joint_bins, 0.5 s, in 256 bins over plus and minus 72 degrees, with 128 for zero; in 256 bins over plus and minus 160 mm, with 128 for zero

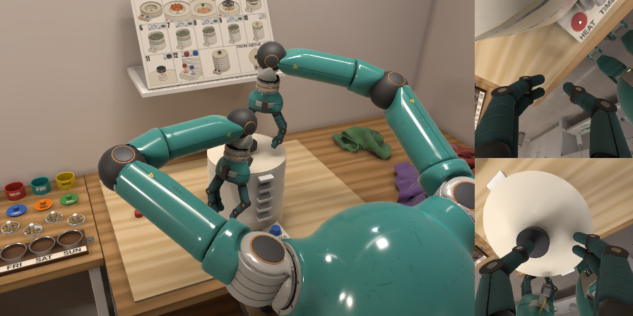R joints 133 37 -79 70 -67 97 5, 510 15 277, 5 5 -100, -51 -86 -7, 60, tips 0 -39 145, 12 38 147, -12 37 146. L joints 118 65 -75 119 -68 101 -68, 380 169 171, -7 19 -98, -85 -53 -4, 28, tips 0 23 145, 12 -22 146, -12 -22 147. Torso joints 437. Base. Camera -452 499 874, 78 -34 -52, -39 -92 1

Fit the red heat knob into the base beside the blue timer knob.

128 128 128 128 128 128 128 124 128 128 128 128 128 128 128 128 128 122 134 122 92 128 130 163 57 128 128 128 128 128 128 128 128 128 128 128 128 128
